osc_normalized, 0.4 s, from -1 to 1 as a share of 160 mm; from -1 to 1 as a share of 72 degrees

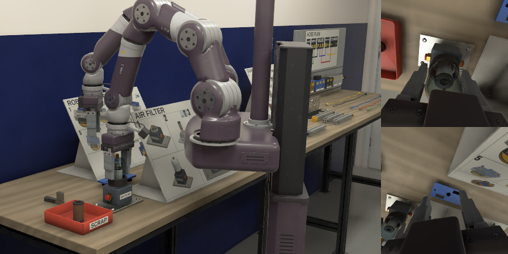R 473 -165 180, -1 -1 -100, 6 -100 1, 54. L 352 27 101, 1 0 -100, -47 -88 0, 62. Base. Camera 11 1606 595, 8 -97 -21, -100 -9 3

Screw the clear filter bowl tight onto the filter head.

[0.000, 0.000, 0.000, 0.000, 0.000, 0.000, -0.15, -0.001, 0.002, 0.003, 0.002, 0.000, 0.472, 0.00, 0.000, 0.000, 0.000]
